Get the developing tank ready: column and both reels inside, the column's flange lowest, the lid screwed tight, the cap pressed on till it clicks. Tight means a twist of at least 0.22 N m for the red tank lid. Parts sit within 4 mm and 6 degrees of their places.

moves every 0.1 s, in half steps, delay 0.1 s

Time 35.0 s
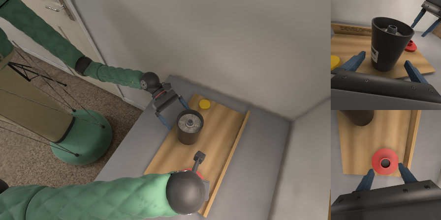C561 R511654264513598513597490479068e376602250 L505659326560538430424500435110e364668424

R503520503482468513500
R503518503483472511500
R501516504486476509500
R497514503490484506500
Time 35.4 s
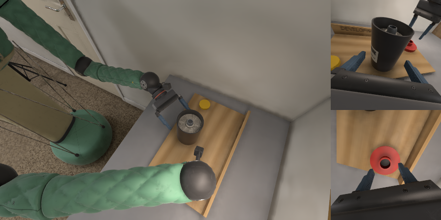C561 R513660264502600503600498502068e383597258 L505659326560538430424500435110e364668424

R497512503494492502500
R498510501
R497508503
R497502503
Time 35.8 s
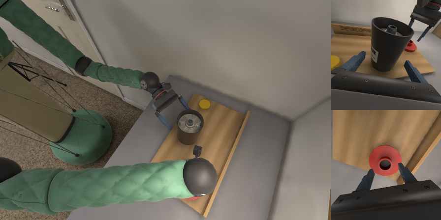C561 R513663264500600500600500507068e385596261 L505659326560538430424500435110e364668424

R497498503
hold
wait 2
R495510504 L511500488
R494524502e522502544 L522504473
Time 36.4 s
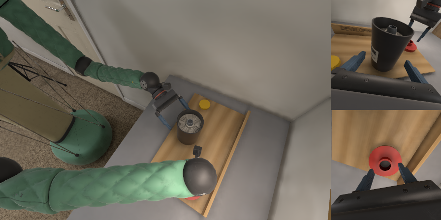C561 R513664264500600500600500507068e385596261 L505659326560538430424500435110e364668424

R494532502501498502500e521504553 L528506465
R494532502 L529508463500502500500
R495528504 L527502467
R494520502 L521500475
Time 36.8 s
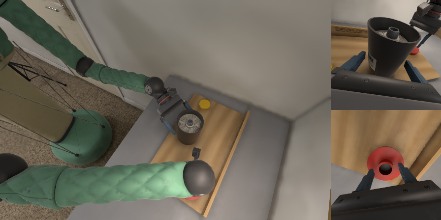C561 R512670264500600500600500508068e385599264 L511661319560538429424500436110e370664419

R495508504 L511498488
hold
L497496503
hold
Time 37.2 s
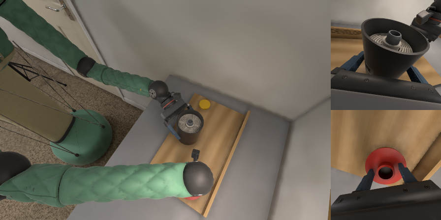C561 R512674264500600500600500508068e385600266 L515662315559538429423500436110e373662417

R495494504500500500460 L498496501500500500460
R497496503500500500460 L498496501500500500460
R496496501500500500460 L498496501500500500460
R495496504500500500490 L498496501499500498460
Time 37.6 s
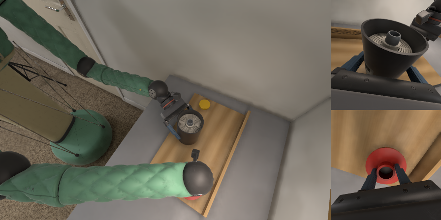C561 R512674264500600500600500508045e386600266 L515662315560538429423500436103e373662416

R495492504500500500490 L498496501499500498490
R497472503500500500490 L498498501500500500490
R497448505500498497500 L498498501500500500490
R498424523500490497500
